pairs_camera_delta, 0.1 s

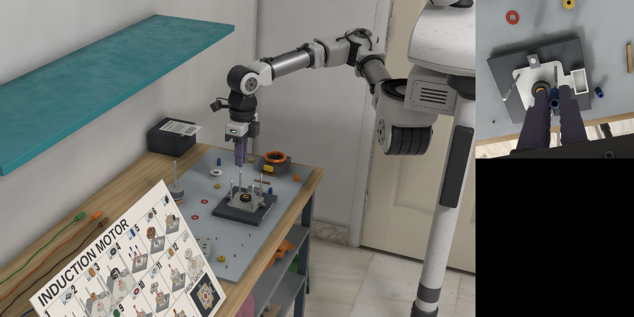R 7 4 1692, -3 89 45, 39 -41 83, 11. Base. Camera 1733, 2 -89 -46

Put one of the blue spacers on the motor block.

position x=+0 y=+3 z=+1 grip=-3 | base forward=+0 left=+0 turn_left=+0.0
